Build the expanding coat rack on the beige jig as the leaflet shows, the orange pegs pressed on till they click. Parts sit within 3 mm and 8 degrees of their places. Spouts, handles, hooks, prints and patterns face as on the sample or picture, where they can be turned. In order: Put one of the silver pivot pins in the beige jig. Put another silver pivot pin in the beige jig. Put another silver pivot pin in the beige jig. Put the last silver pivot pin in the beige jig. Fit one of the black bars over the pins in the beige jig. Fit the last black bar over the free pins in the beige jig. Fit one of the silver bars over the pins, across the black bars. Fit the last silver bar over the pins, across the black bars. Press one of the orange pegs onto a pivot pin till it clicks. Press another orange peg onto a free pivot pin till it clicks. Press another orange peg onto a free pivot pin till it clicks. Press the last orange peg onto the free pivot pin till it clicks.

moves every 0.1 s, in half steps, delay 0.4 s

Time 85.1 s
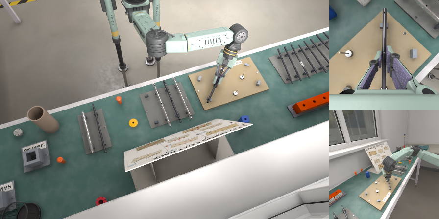C566 R570757406478586455410500543010e494706420

R500500500
R500500500500500500511
hold
hold
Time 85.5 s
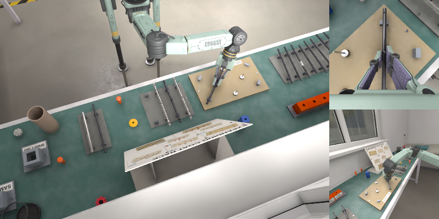C566 R570760406478586455410500543010e494706420

hold
hold
hold
R500478500
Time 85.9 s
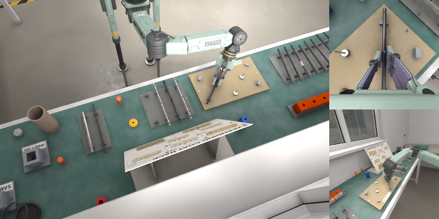C566 R570760406478586455410500543018e494706420

R497454500500498500500
R489432496500490500503
R478424491500482500504
R460432483500474500500
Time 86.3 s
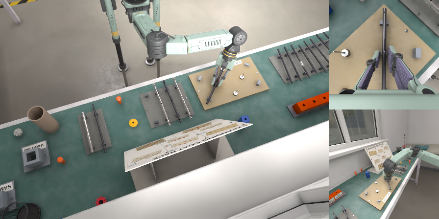C566 R570758406478586455410500543021e494705420

R443448477500466500500
R427464469500464500500e393492487
R418476466501464502500e383504487
R411488464501466502500e375512493
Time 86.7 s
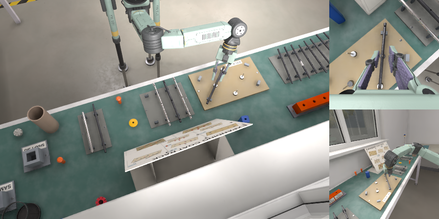C566 R565743405484586452405500531025e486698421

R405494463500468500504e371520501
R401498461500468500500
R401502461500468500505
R404506461501466502500
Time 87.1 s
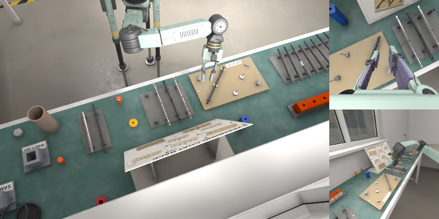C566 R548737398498587450400500504025e461698419

R407510462501466502500
R412518465500474500500
R426526470500484500500
R457530482500492500500
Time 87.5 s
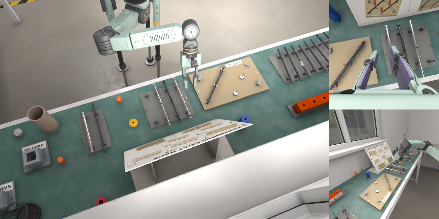C566 R527738389510586451402500480030e433705422

R478534491
R493528498
R500520500e502514496
R501510502
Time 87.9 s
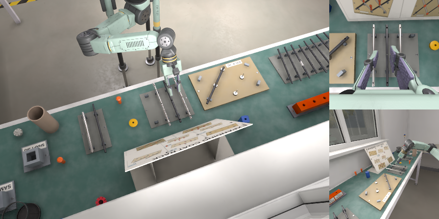C566 R512743383518586453406500466030e416715428

hold
hold
hold
R500520500501500502495
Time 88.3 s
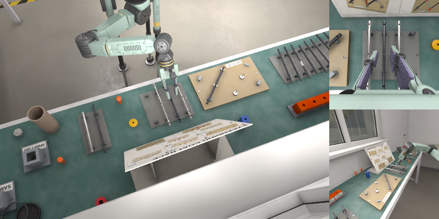C566 R511747383517586453406500466030e415719428

R500540500501500502492
R502548499
R502544499
R501534502
R498522501
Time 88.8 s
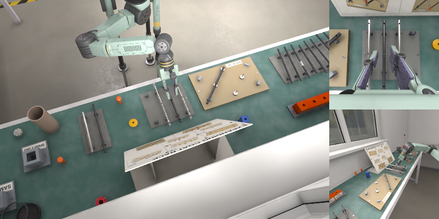C566 R511750383517587453406500466028e415720428

R500512500
R500504500
hold
R500498500500500500478
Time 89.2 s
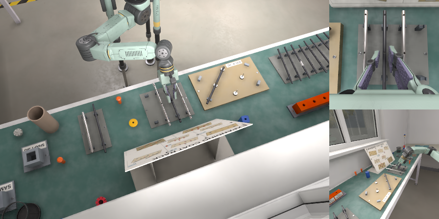C566 R511759383517587453406500466022e414724428

hold
R500500500
hold
hold
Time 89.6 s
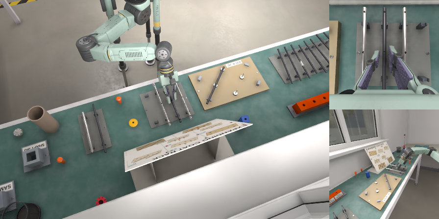C566 R511759383517587453406500466022e414724428

hold
hold
hold
hold
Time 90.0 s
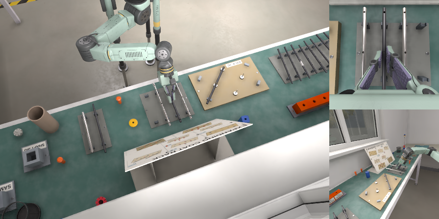C566 R511759383517587453406500466010e414724428

hold
R500476500
R504448502500502500500
R523426508500512500500
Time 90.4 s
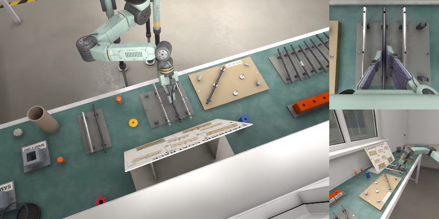C566 R511759383517587453406500466010e414724428

R545422517500522500500
R572434526500526500500
R589452533498528501500
R597470537498528501500
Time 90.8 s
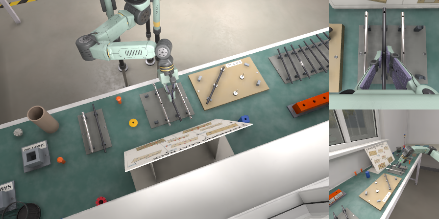C566 R512752383516587453405500468010e417718427

R603482538500526500500e627458476
R604490540500524500500e627470483
R604496540500522500500e630474494
R607498540499522498500e631480502
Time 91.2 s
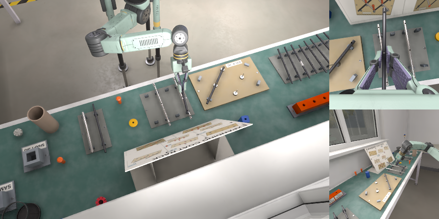C566 R528739389506587451401499487010e439704421

R604498540499522498500e629488509
R604500540500522500500
R604500540500522500500
R603502541499520498500
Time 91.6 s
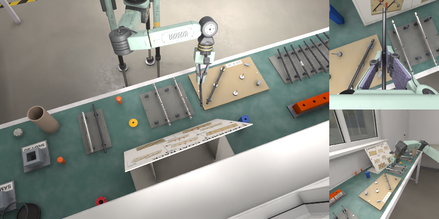C566 R550737398496587451400499505009e468698419

R605502541499522498500
R606506539499522498500
R603512538497522500500
R595522537497518500500
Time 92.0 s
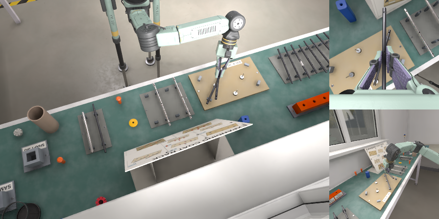C566 R573737407487587452403498523009e495697425

R585530534499512498500
R557538520
R526538508500500500500
R507532500
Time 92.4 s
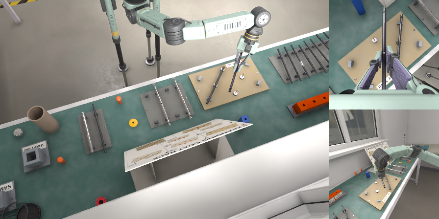C566 R596739415479587455408498539009e522702439

R500522497
R499512498
hold
R500500500
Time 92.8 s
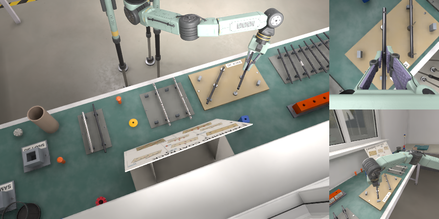C566 R606746420477587455410498543009e531707445

hold
R500502500
R500510500502500499500
R500518500
R500522500
R500522500
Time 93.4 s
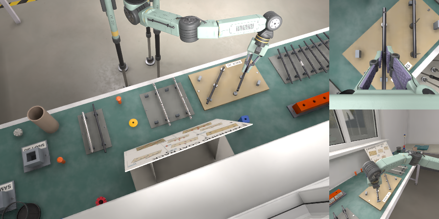C566 R606749419477587456410498543009e530707444

R500526500
R500530500
R500528500
R500524500
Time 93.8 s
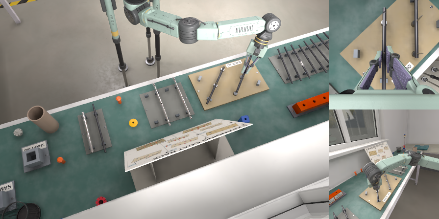C566 R606753419478587456410499543009e530709442

R500514500
hold
R500502500502500499500
hold
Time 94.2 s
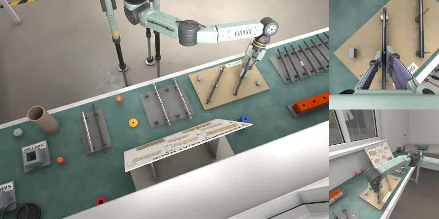C566 R606759419478587456410499543009e530712441

R500502500502500499511
hold
hold
hold
hold
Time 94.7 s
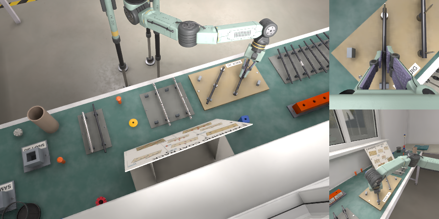C566 R606760419478587456410499543010e529712441

hold
R500474500
R497446500500498500503
R480424493500492500500
R458418484500484500504
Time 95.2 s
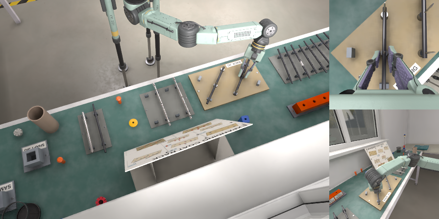C566 R606760419478587456410499543021e529712441

R433432473500478500500
R412452465500474500500e394464437
R400470459500476500500
R396482460500478500500
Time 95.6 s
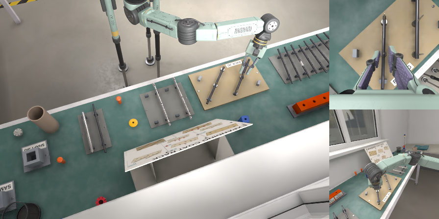C566 R603748418480587455408499539025e524704439

R396490460500478500500
R393496460501478502503
R395500459501480502500
R396502460501480502500e375510478
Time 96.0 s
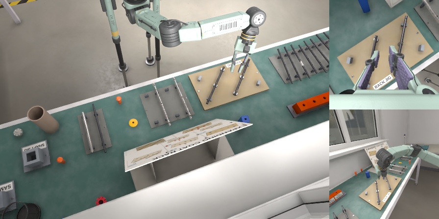C566 R584738411490587452402500521025e498697426

R396502460501480502500e375518486
R395500459500480500500e375520496
R395500459500480500500e375524506
R394500461500480500500e378530513
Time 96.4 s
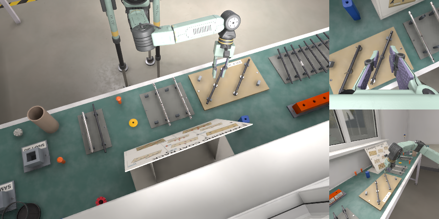C566 R561737402498587450400500505028e470697419

R394502461501480502500
R399502461501480502503
R396504460500480500500
R397508462500480500500
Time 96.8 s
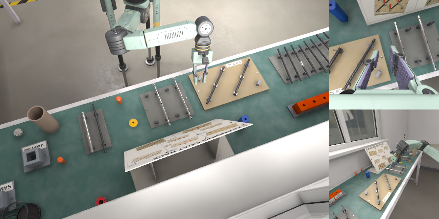C566 R538737393506587451401500489028e442703420

R400516462500482500500
R411524467498486501500
R441530477498492501500
R469534488
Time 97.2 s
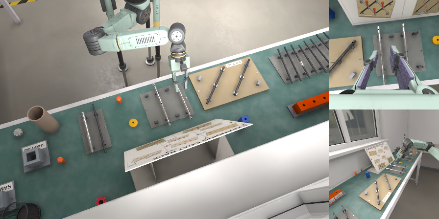C566 R515738385514587452404500473031e418712428

R492530496
R499522498
R500512500
hold
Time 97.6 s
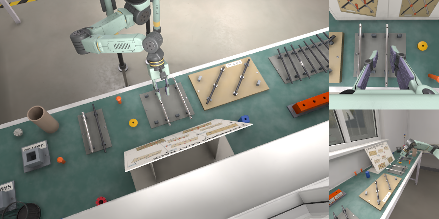C566 R499743379518586453407500465031e406721434

hold
R500520500500502500494e500516497
R499540498502504499491
R499548498
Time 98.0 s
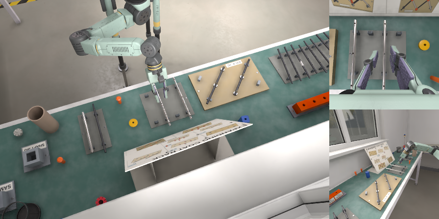C566 R498747378518586453406500465031e406722435

R499544498
R498534501
R501524502
R500512500
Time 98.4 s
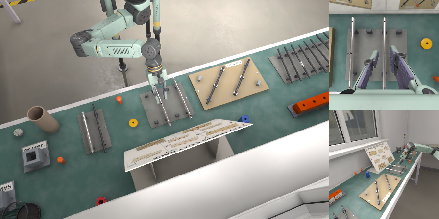C566 R498753378517587453406501466023e405726434

hold
hold
R500500500500500500478
hold
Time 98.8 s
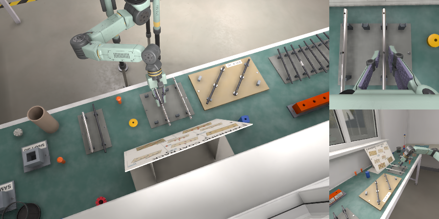C566 R498759378517587453406501466022e404729435

hold
hold
hold
hold
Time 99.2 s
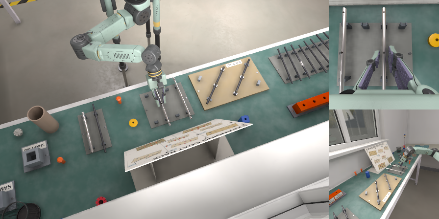C566 R498759378517587453406501466017e404729435

hold
hold
hold
hold
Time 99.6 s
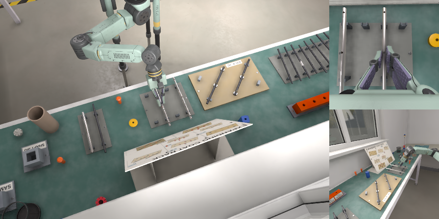C566 R498760378517587453406501466010e404729435

R500476500
R503450500501498502500
R518430507500488503500
R535422514498476501500
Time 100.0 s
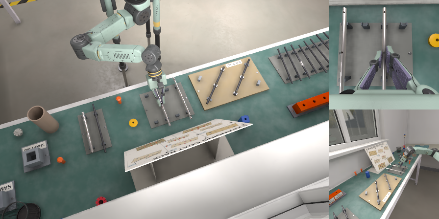C566 R498760378517587453406501466010e404729435

R557434523500468500500
R580448531502464499500
R593468535499464498500
R597480537499466498500
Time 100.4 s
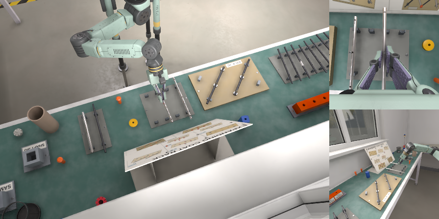C566 R502746380520587455409499458010e408722433

R600490541500468500500e563496461
R603496541500468500500
R603500541499470498500
R603502541500470497500
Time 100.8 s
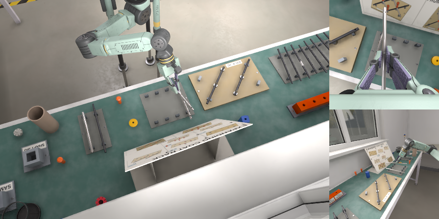C566 R521738387532587462423500436010e419718426

R601506539502468499500
R601512539500468500500
R595520537499476498500
R581530532499484498500
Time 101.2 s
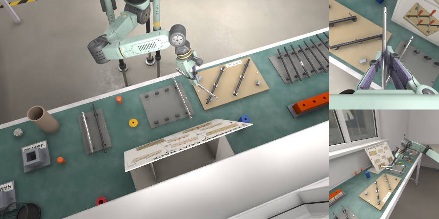C566 R543737396540587470440500420010e434717418

R549536519499492498500
R522538509e514528492
R504532502e499524496
R500522500502500499500
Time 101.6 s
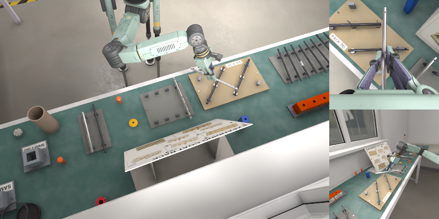C566 R563742404544587478456500410010e451717414

R500510500
hold
hold
hold
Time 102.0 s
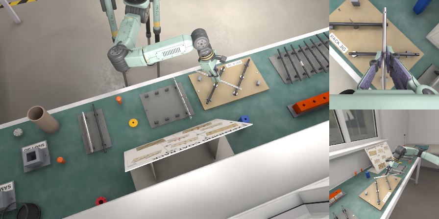C566 R566748405545587479457500410010e452721413

R498508501500498500500
R498516501
R500518500500498500500
R500516500
R500518500
